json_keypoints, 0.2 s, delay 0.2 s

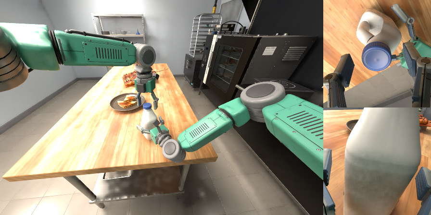R 560 2 93, 90 42 -9, 42 -91 0, 109. L 562 3 198, 0 0 -100, -42 -91 0, 72. Base. Camera 133 -12 485, 81 -10 -58, -12 -99 0
{"right": {"points": [451.4, -48.5, 103.6, 532.8, 60.4, 93.2, 587.1, -57.0, 93.2]}, "left": {"points": [562.2, 3.6, 317.8, 542.8, -38.5, 198.0, 581.6, 44.7, 197.6]}, "base": [0.0, 0.0, 0.000]}

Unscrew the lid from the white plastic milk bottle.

{"right": {"points": [451.0, -48.1, 104.0, 547.8, 27.4, 93.6, 571.2, -23.1, 93.7]}, "left": {"points": [562.0, 3.8, 317.5, 555.8, -9.8, 197.6, 568.2, 16.6, 197.5]}}
